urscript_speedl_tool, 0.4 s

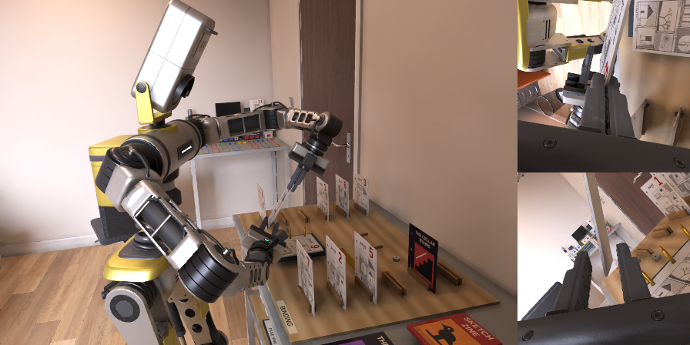R 10 456 1037, 23 -19 96, 84 53 -10, 26. L 79 350 1061, -53 84 -6, 85 53 -9, 1. Base. Camera 604, -1 27 96, 100 5 0

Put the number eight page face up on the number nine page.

speedl(in_tool([-0.001, 0.000, 0.001, 0.00, 0.01, 0.01]), a=5) # right
rq_move(255) # right
speedl(in_tool([-0.001, -0.001, 0.000, 0.01, 0.00, 0.00]), a=5) # left
rq_move(255) # left
set_base([0.000, 0.000, 0.000])
